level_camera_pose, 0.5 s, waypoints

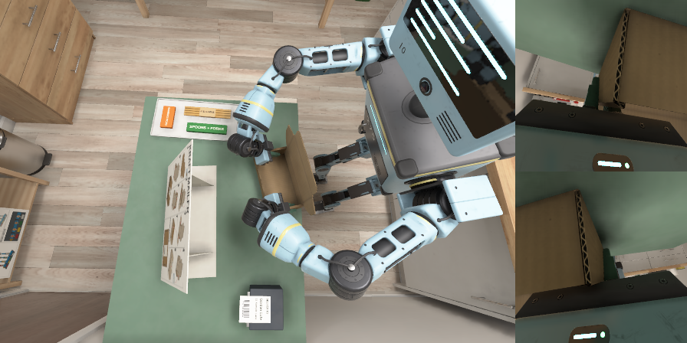R 123 892 345, 68 71 16, -23 0 97, 9. L 177 883 116, 71 69 16, -22 0 97, 9. Base. Camera 1770, 5 96 28, 100 -5 0
R531723336568571516477500597009 L544721279571569516478500597009 B500500500

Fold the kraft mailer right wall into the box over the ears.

R531725337571568517476500597008 L544727279570569516478500598012
